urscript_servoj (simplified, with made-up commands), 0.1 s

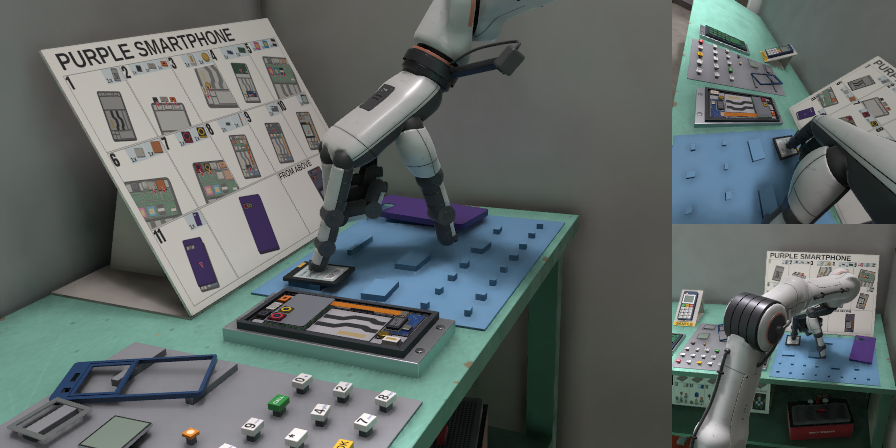R joints 24 24 82 14 78 -106, 665 -133 795, -3 -2 -100, 68 73 -4, 97, tips 22 -15 175, 22 144 178, 9 62 105, -14 57 93, -30 56 84. Torso joints 238. Base. Camera 281 654 1098, 47 -83 -30, -88 -47 -5
servoj([0.4191, 0.4191, 1.4282, 0.2489, 1.3642, -1.8426])
rq_move(74)
set_thumb([0.022, -0.015, 0.175])
set_index([0.022, 0.144, 0.178])
set_middle([0.009, 0.062, 0.105])
set_ring([-0.014, 0.057, 0.093])
set_little([-0.030, 0.056, 0.084])
set_torso([0.238])
set_base([0.000, 0.000, 0.0000])

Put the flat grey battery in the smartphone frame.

servoj([0.4194, 0.4430, 1.3949, 0.2408, 1.3724, -1.8383])
rq_move(73)
set_index([0.022, 0.151, 0.175])
set_middle([0.009, 0.061, 0.105])
set_ring([-0.014, 0.057, 0.094])
